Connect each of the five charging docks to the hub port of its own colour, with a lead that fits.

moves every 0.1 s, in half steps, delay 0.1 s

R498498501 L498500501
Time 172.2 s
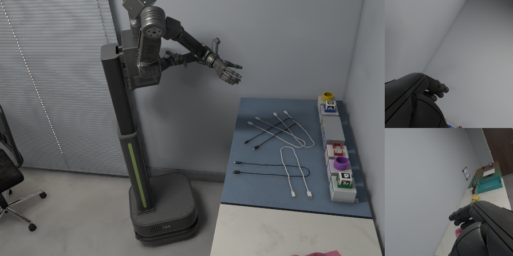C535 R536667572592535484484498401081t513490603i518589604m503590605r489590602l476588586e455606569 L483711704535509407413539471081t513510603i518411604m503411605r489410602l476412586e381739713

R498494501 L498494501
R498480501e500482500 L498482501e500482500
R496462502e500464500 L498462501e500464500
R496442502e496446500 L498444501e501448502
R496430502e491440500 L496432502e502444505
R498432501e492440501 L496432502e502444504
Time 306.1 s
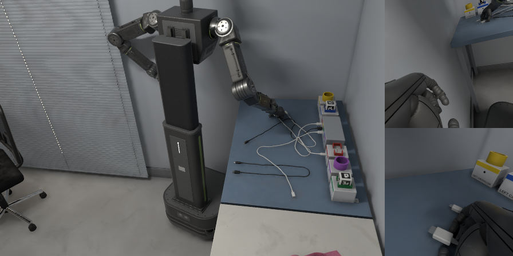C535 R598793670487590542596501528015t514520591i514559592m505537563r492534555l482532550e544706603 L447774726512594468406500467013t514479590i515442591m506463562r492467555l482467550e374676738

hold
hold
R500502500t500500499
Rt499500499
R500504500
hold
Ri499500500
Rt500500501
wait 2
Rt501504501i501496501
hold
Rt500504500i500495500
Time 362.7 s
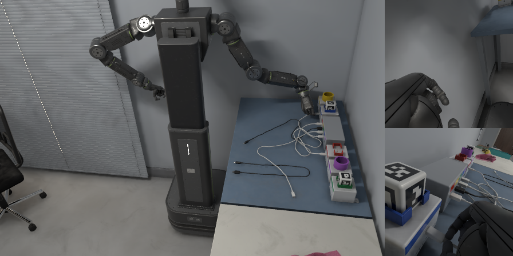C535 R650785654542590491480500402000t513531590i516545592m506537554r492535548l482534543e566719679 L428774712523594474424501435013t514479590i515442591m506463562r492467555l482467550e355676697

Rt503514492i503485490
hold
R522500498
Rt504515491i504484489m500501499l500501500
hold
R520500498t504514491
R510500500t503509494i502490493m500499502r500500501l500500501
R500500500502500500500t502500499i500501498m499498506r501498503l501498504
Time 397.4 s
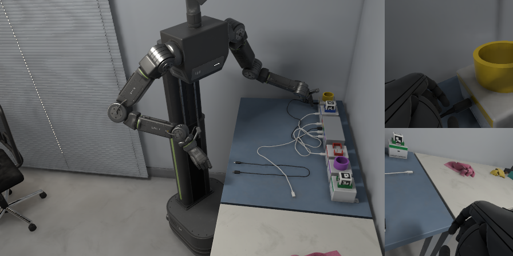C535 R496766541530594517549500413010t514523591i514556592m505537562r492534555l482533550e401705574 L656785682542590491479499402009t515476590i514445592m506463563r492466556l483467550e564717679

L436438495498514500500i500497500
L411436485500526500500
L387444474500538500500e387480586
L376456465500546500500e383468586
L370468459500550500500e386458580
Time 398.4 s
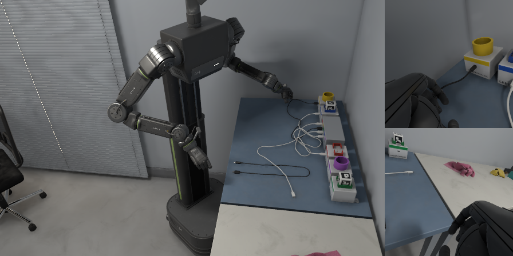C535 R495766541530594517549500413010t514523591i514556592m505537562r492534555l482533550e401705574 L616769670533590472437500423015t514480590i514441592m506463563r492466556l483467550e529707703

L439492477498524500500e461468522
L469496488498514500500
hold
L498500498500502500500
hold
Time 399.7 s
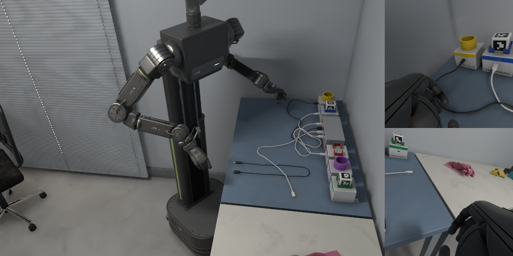C535 R495766541530594517549500413010t514523591i514556592m505537562r492534555l482533550e401705574 L607768667529590467427499432015t514480590i514441592m506463563r492466556l483467550e521701708

hold
hold
B502497500
B506490499
B513479497
B521468495
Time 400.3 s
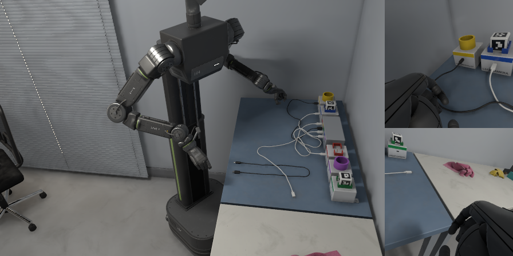C535 R495766539530594516548500412010t514523591i514556592m505537562r492534555l482533550e400705572 L606769665529590467426499432015t514480590i514441592m506463563r492466556l483467550e521701706

B528459493
B532452492
B535447492
B536444492
B536445492
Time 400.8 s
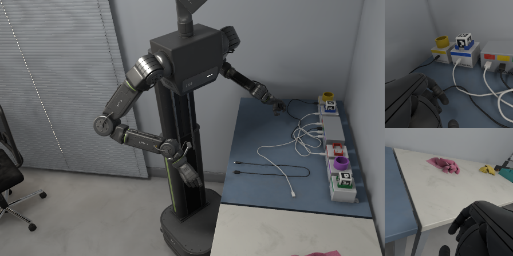C535 R483766511530594516546500411010t514523591i514556592m505537562r492534555l482533550e391705550 L598768634528590467425499434015t514480590i514441592m506463563r492466556l483467550e515701681

B534448492
B531453493
B526460494
B521469495
B514479497
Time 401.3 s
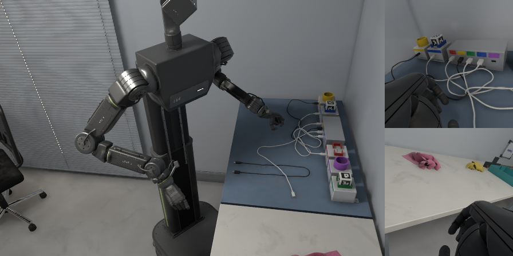C535 R470767481531594515544500410010t514523591i514556592m505537562r492534555l482533550e378705520 L588768601528590466423500436015t514480590i514441592m506463563r492466556l483467550e505701648

hold
hold
hold
hold
hold
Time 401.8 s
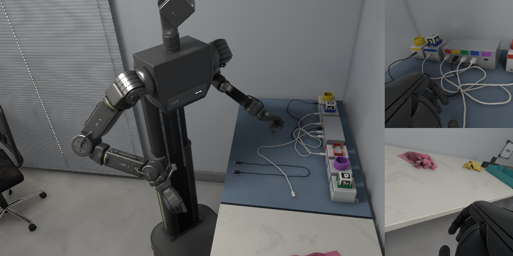C535 R469766480531594515544500410010t514523591i514556592m505537562r492534555l482533550e377705518 L588769600527590466423499436015t514480590i514441592m506463563r492466556l483467550e505701645

hold
hold
hold
hold
L496502496500508500500
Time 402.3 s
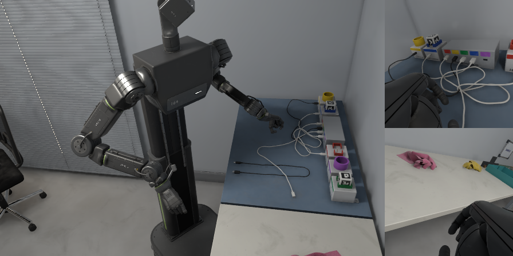C535 R469766479531594515544500410010t514523591i514556592m505537562r492534555l482533550e377705518 L587768599527590466423499436015t514480590i514441592m506463563r492466556l483467550e505701645

L488502488500518500500
L478502478500532500500
L472502472500542500500
L468504468500548500500
L466504466500552500500e528460534
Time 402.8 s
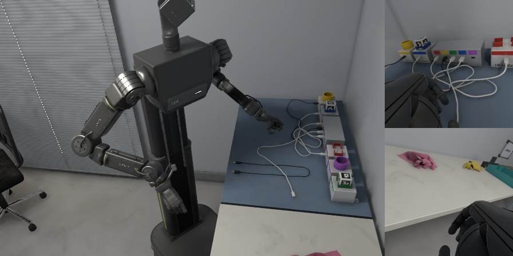C535 R469766479531594515544500410010t514523591i514556592m505537562r492534555l482533550e377705518 L583769595520590461412500453015t514480590i514441592m506463563r492466556l483467550e506697649

L466506466500552500500
L466504464500552500500
L466506464500552500500
L466504464498552502500
L466504464498552502500
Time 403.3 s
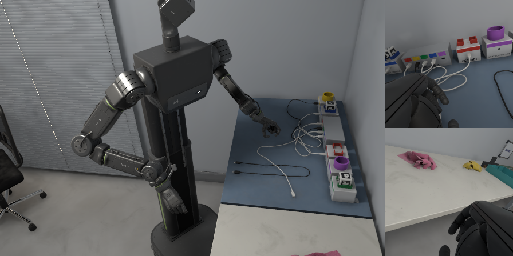C535 R469766479531594515544500410010t514523591i514556592m505537562r492534555l482533550e377705518 L576770588506590457401500487015t514480590i514441592m506463563r492466556l483467550e512691654

L466504464498552502500
L468504464500552500500
L468504464500554500500
L468504464500552500500
L466504464500552500500
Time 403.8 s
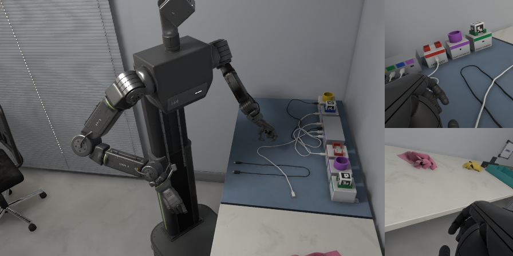C535 R469766479531594515544500410010t514523591i514556592m505537562r492534555l482533550e377705518 L569771581490590458403500523015t514480590i514441592m506463563r492466556l483467550e523686656

L466506464500552500500
L466504462500552500500
L466504462500552502500
L466504462500552502500
L466504462500552502500
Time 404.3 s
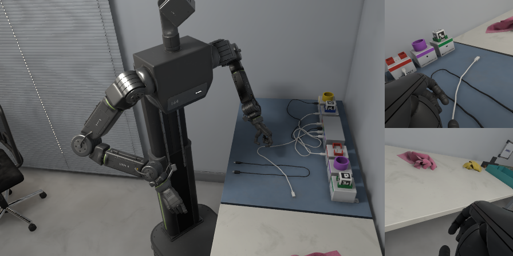C535 R469766479531594515544500410010t514523591i514556592m505537562r492534555l482533550e377705518 L563772574477590463415500552015t514480590i514441592m506463563r492466556l483467550e534683656

L466504462500552500500
L466504462500552500500
L466504462498552500500
L466504462500552500500
L466504462500552502500
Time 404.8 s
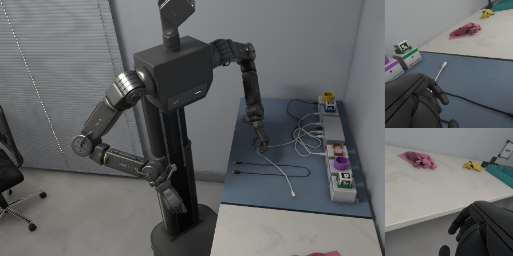C535 R469766479531594515543500410010t514523591i514556592m505537562r492534555l482533550e377705518 L555773567466590473438500579015t514480590i514441592m506463563r492466556l483467550e551681650

L466504462500552502500
L466506464500552502500
L464506464500552500500
L464508466500552500500
L464510466500552500500
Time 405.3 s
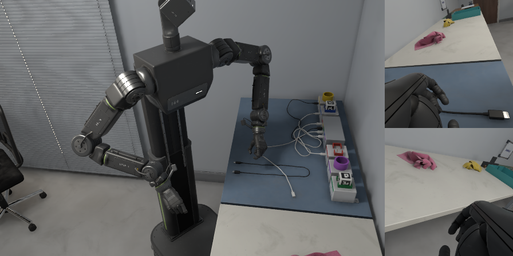C535 R469766479531594515543500410010t514523591i514556592m505537562r492534555l482533550e377705518 L548774560458590486470500595015t514480590i514441592m506463563r492466556l483467550e567680638

L464512468500552500500
L466516470500552500500
L466518472500552500500
L468522478502548500500
L472524482502542500500e524514428
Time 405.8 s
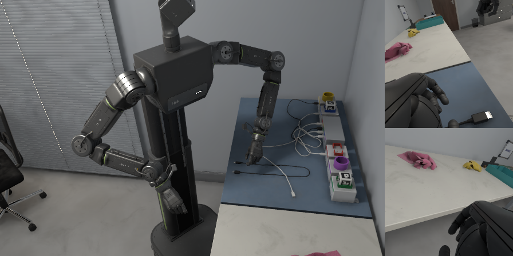C535 R469766479531594515543500410010t514523591i514556592m505537562r492534555l482533550e377705518 L541777554456590501504501600015t514480590i514441592m506463563r492466556l483467550e579681620

L474528492502528500500e508522452
L476530496
L482524500500506500500
hold
hold
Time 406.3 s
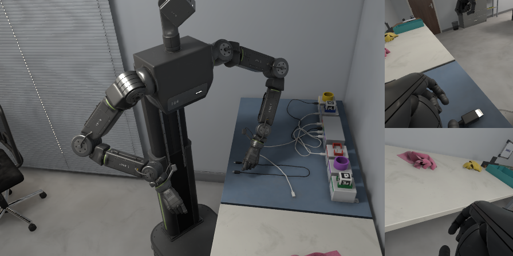C535 R469766479531594515543500410010t514523591i514556592m505537562r492534555l482533550e377705518 L536783552457590509520500598015t514480590i514441592m506463563r492466556l483467550e581685611

hold
hold
L496510502
L492522502
L486538504
L480548504
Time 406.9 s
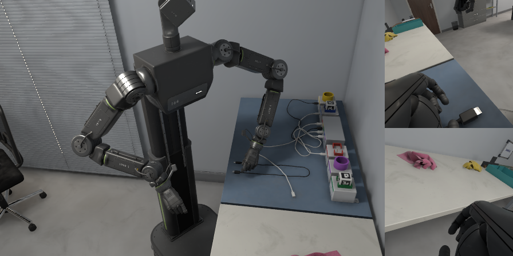C535 R469766479531594515544500410010t514523591i514556592m505537562r492534555l482533550e377705518 L535786553457590509520500598015t514480590i514441592m506463563r492466556l483467550e579688611

L480546504
L482536504
L488524502
L492516502
hold
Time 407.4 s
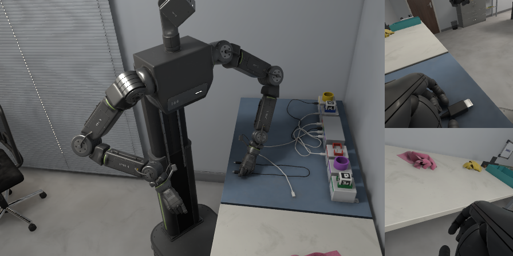C535 R469766479531594515544500410010t514523591i514556592m505537562r492534555l482533550e377705518 L533793553457590509520500598015t514480590i514441592m506463563r492466556l483467550e576694610

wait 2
Lt501498501i500502501
Lt501496501i500505501
L498500502
Lt500496500i500505500
Li500505500
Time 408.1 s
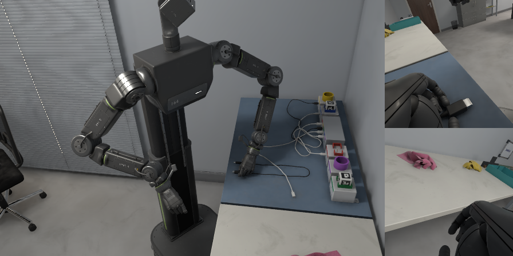C535 R469766479531594515544500410010t514523591i514556592m505537562r492534555l482533550e377705518 L532793553457590509520500598010t515477591i515446592m506463563r492466556l483467550e575694610

Li501505500
Lt499498500i500505500
L498502500t499499499i500502499m500500499r500500499
Lt500496498i501504497m500500497r500500497l500500498
Lt500493497i501506496
